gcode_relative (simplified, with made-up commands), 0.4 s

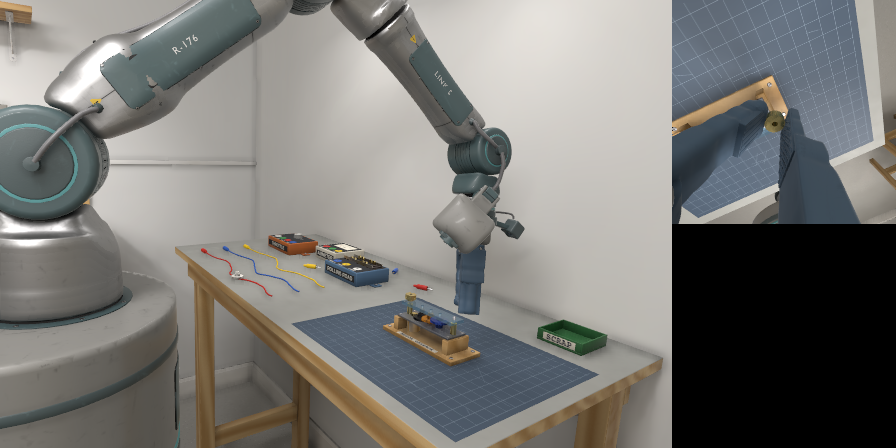R 600 -153 91, -11 -13 -99, -60 -78 17, 18. Base. Camera 35 -644 344, 52 84 -17, 85 -52 4

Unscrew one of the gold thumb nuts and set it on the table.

G91 G1 X15.0 Y-24.6 Z-16.6 A-0.7 B0.1 C-46.2 S0.4
